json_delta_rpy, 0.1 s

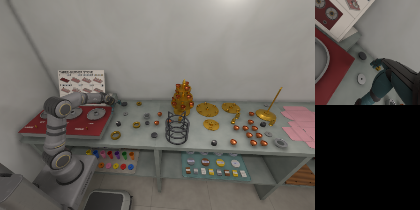R 550 -130 966, 0 0 -100, 98 -20 0, 81, tips 13 -23 96, 18 102 96, 4 102 98. Base. Camera -298 -568 1678, 78 9 -61, 8 -100 -4

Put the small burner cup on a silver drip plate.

{"arm": {"position": {"x": 1.4, "y": -23.6, "z": -1.6}, "rotation": {"roll": 0.1, "pitch": 0.0, "yaw": -2.4}}}
